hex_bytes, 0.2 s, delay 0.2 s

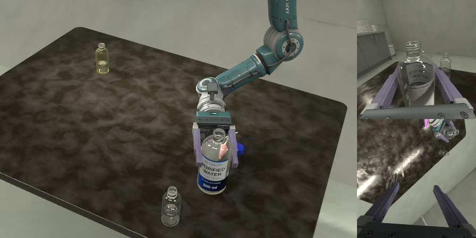R -142 360 949, 0 90 -44, 34 -42 -84, 80. L 123 649 679, 2 12 -99, -100 1 -2, 67. Camera 749, 4 62 78, 100 -6 0

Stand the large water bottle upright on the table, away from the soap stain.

800800800800800800000800800800800800800038
